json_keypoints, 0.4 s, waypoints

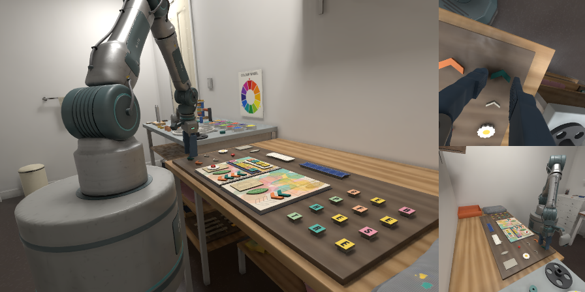R 237 487 52, -5 16 -99, -29 94 17, 46. Camera 186 -606 319, 17 96 -23, 98 -19 -7
{"arm": {"points": [243.1, 467.6, 169.8, 246.6, 456.0, 46.0, 227.4, 517.7, 57.1]}}

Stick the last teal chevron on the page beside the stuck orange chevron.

{"arm": {"points": [243.8, 467.4, 151.2, 247.3, 455.8, 27.4, 228.1, 517.6, 38.5]}}
